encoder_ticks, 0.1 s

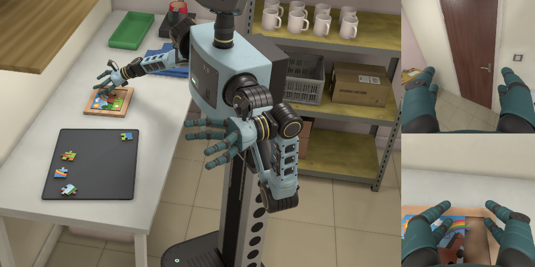R joints -31 37 38 55 130 -23 -2, 261 -745 57, 73 -44 -52, -49 -87 5, 59, tips 19 -38 131, 19 38 131, -19 38 131, -19 -38 131. L joints 3 45 73 132 -97 85 -100, 360 469 628, 99 -8 -7, -9 -99 -12, 112, tips 19 66 131, 19 -66 131, -19 -66 131, -19 66 131. Torso joints 832. Base. Camera 802 1316 1381, -37 -71 -60, -90 43 4
1695,2468,2477,2670,3531,1784,2024,59,19,-38,131,19,38,131,-19,38,131,-19,-38,131,2087,2556,2884,3549,946,3020,911,112,19,66,131,19,-66,131,-19,-66,131,-19,66,131,832,0,0,2048

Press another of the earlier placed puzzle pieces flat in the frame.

1762,2477,2471,2588,3524,1756,1983,60,19,-38,131,19,38,131,-19,38,131,-19,-38,132,2087,2555,2884,3550,946,3020,912,112,19,66,131,19,-66,131,-19,-66,131,-19,66,131,832,0,0,2048
